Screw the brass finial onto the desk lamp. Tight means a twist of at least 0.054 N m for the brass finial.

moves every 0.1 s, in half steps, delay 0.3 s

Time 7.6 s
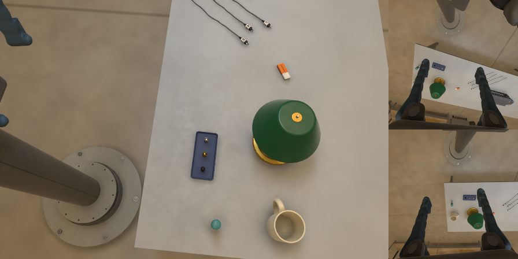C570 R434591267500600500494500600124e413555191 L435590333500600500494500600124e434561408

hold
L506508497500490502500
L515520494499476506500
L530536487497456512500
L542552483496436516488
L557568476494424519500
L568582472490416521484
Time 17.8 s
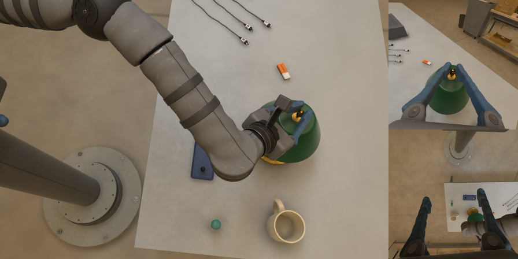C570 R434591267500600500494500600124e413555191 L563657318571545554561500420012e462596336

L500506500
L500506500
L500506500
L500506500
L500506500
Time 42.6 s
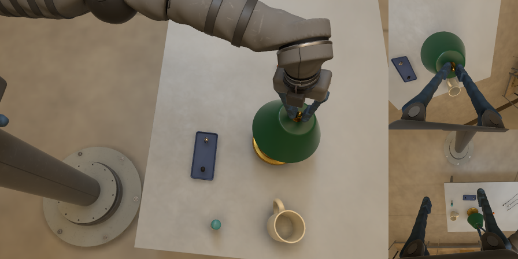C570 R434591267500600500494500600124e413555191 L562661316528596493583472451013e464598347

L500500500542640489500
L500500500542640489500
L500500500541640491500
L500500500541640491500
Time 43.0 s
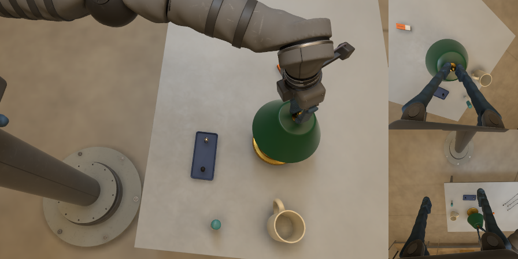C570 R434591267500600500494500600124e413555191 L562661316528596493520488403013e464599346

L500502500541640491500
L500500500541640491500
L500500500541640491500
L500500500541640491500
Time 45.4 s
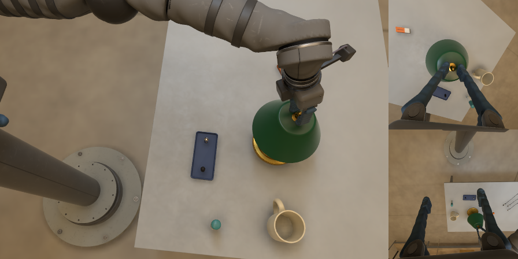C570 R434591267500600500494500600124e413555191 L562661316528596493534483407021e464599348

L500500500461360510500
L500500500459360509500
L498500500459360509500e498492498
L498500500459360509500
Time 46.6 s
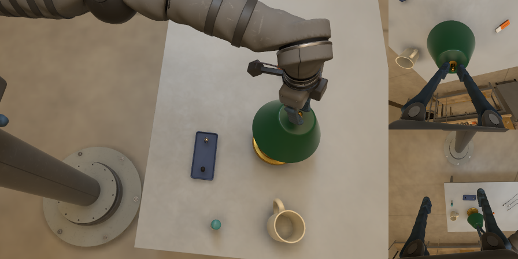C570 R434591267500600500494500600124e413555191 L562661316528596494551491586021e464598347

hold
L500500500508526499489
L500500500517554496500
L500500498527590493500
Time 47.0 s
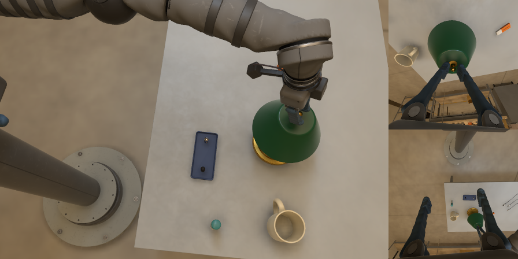C570 R434591267500600500494500600124e413555191 L562661316528596493548492587021e464598347

L500500500533616492500
L500500500539630490500
L500500500541638491500
L500500500541640491500
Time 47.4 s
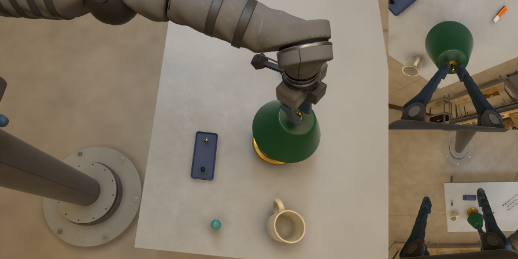C570 R434591267500600500494500600124e413555191 L562661316528596494574483566015e464598347

L500498500541640491496
L500498500541640491500
L500498500542640489500
L500498500542640489500
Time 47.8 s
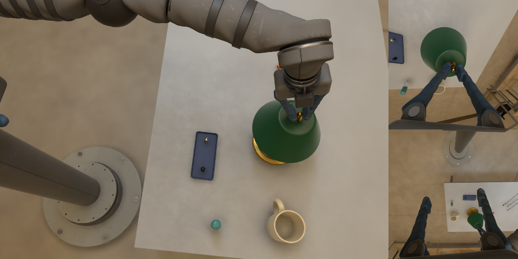C570 R434591267500600500494500600124e413555191 L562662316528596493595472490013e464599346

L500498500541640491500
L500498500541640491500
L500498500541640491500
L500498500542640489500
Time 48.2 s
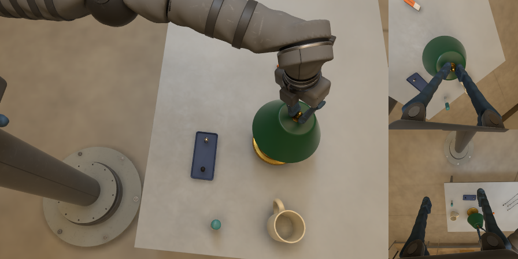C570 R434591267500600500494500600124e413555191 L562662316528596494564476427013e464599346

L500498500539640490500
L500498500541640491500
L500500500541640491500
L500500500542640489500
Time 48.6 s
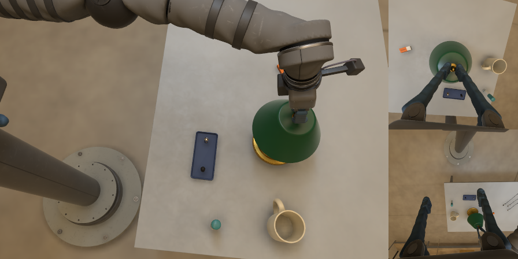C570 R434591267500600500494500600124e413555191 L562662316528596494490497401013e464600346

L500500500541640491500
L500498500541640491500
L500500500539638490500
L500500500535622492500
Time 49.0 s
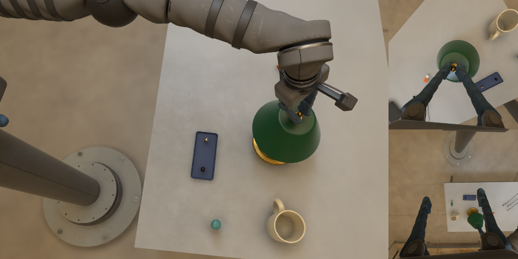C570 R434591267500600500494500600124e413555191 L562662316528596494423519440013e464599346

L500500500527596493510
L500500500512538497508
L500500500494480501500
L500500500477422505500
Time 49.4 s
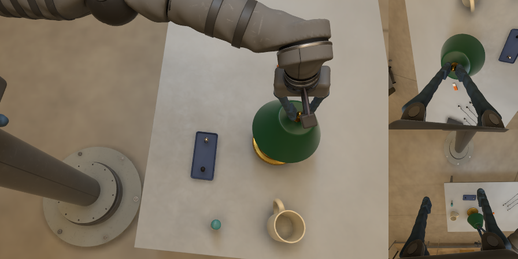C570 R434591267500600500494500600124e413555191 L562661316528596493407529523013e464599347

L498500500467388508500
L500500500463370510500
L500500500461364510500
L500502500459360509500
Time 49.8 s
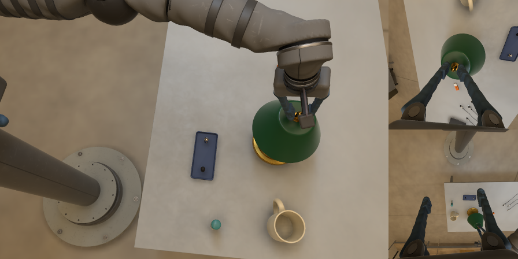C570 R434591267500600500494500600124e413555191 L562661316528596493405529511021e464599347

L500500500459360509500
L500498500459360509500
L500500500459360509500
L500500500459360509500
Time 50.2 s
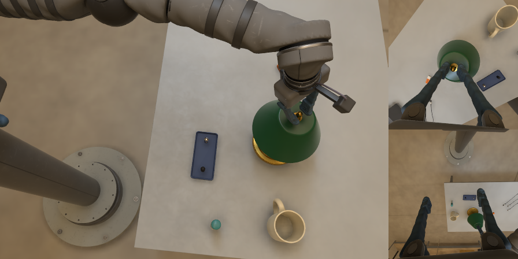C570 R434591267500600500494500600124e413555191 L562662316528596494425518436021e464599347

L500500500459360509500
L500500500459360509500
L500500500458360511500
L500500500458360511500
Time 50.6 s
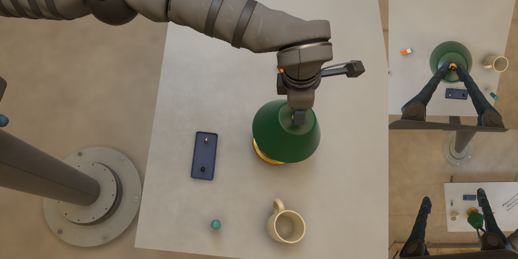C570 R434591267500600500494500600124e413555191 L562661316528596494495495400021e464599347

L500500500459360509500
L498500500459360509500
L500500502459360509500e500490502
L500500500459360509500
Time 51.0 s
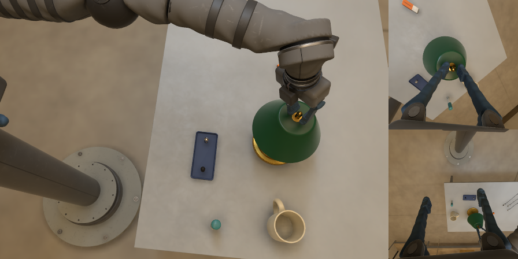C570 R434591267500600500494500600124e413555191 L562661316528596493567476430021e464600346

L500500498459360509500
L500500498459360509500
L500500500459362509500
L500500500465378510500
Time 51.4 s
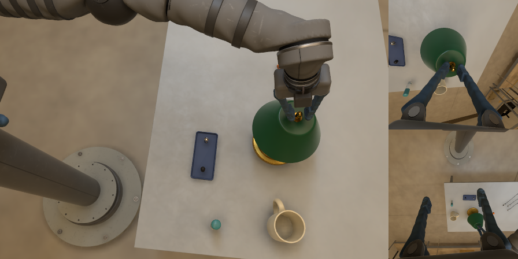C570 R434591267500600500494500600124e413555191 L562661316528596494596472506021e464599347

L498500500471400509500
L500500502481436506500
L500500502
hold
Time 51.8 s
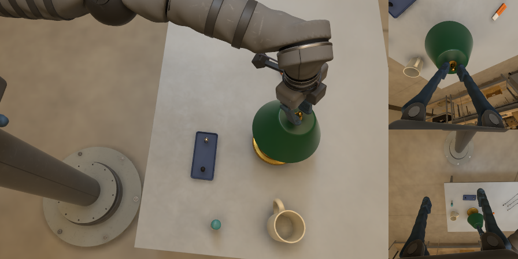C570 R434591267500600500494500600124e413555191 L562661316528596494570484569021e464598346

hold
L500500500
hold
L500500500504514498489
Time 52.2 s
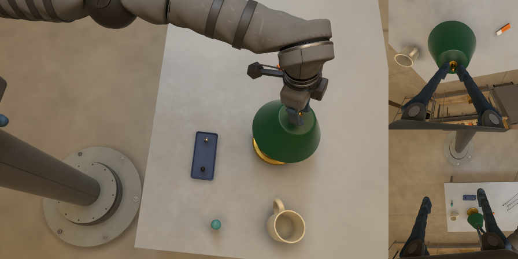C570 R434591267500600500494500600124e413555191 L562661316528596494548492587021e464599345

L500500500510538497500
L500500500521572494500
L500500500529602493500
L500500500537624490500
L500502500539634490496
L500502500541640491500
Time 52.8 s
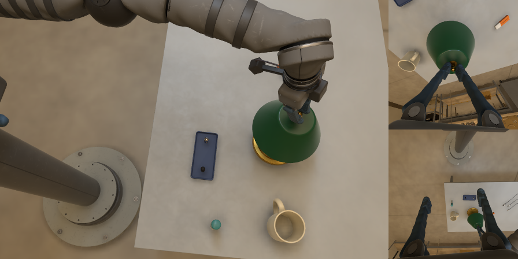C570 R434591267500600500494500600124e413555191 L562661316528596494558488581013e464599346

L500502500541640491500
L500502500541640491500
L500502500541640491500
L500504500541640491500
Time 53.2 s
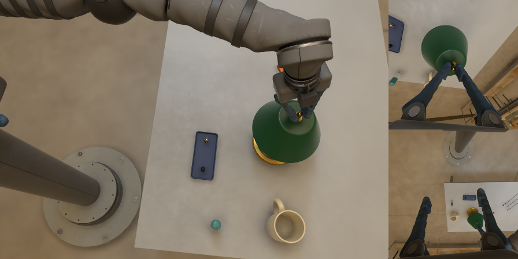C570 R434591267500600500494500600124e413555191 L562661316528596493596473511013e464598347

L500504498541640491500
L500504498541640491500
L500504498541640491500
L500504500541640491500
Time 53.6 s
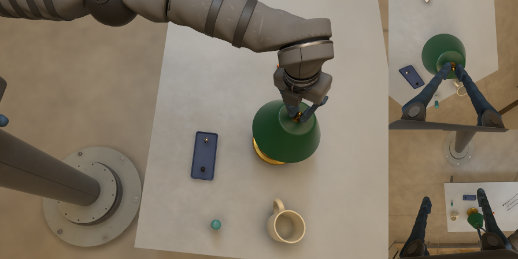C570 R434591267500600500494500600124e413555191 L562661316528596494571475434012e464599346

L500506500541640491500
L500508500541640491500
L500508500541640491500
L500508500541640491500
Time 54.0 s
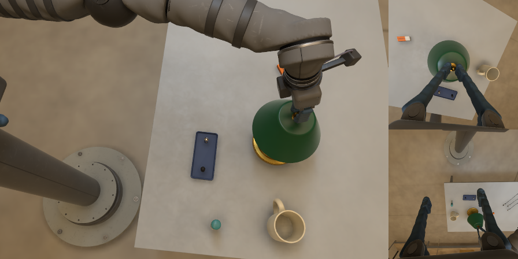C570 R434591267500600500494500600124e413555191 L562661316528596494500494400012e464599346

L502510500541640491496
L502510500541640491509
L502510500541640491490
L502510500539630492500
